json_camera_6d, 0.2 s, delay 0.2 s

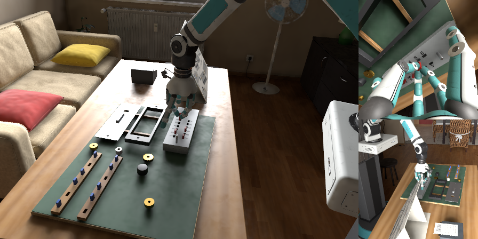R 3 -21 997, -5 85 53, 97 17 -19, 3, tips 0 -8 146, 89 -29 145, 6 8 147, -6 8 147, -100 -32 140. Base. Camera 591, 5 -85 -53
{"arm": {"position": [0.003, -0.021, 0.997], "rotation": [0.253, -0.501, 0.828, 0.966, 0.175, -0.190], "gripper": 0.003, "thumb": [0.000, -0.008, 0.146], "index": [0.089, -0.029, 0.145], "middle": [0.006, 0.008, 0.147], "ring": [-0.006, 0.008, 0.147], "little": [-0.100, -0.032, 0.140]}, "base": [0.000, 0.000, 0.000]}

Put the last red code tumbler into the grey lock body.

{"arm": {"position": [0.001, -0.008, 1.005], "rotation": [0.302, -0.491, 0.817, 0.952, 0.200, -0.232], "gripper": 0.000, "thumb": [0.000, 0.003, 0.138], "index": [0.089, -0.029, 0.145], "middle": [-0.002, 0.001, 0.142], "ring": [0.005, -0.004, 0.137], "little": [-0.100, -0.032, 0.140]}, "base": [0.000, 0.000, 0.000]}
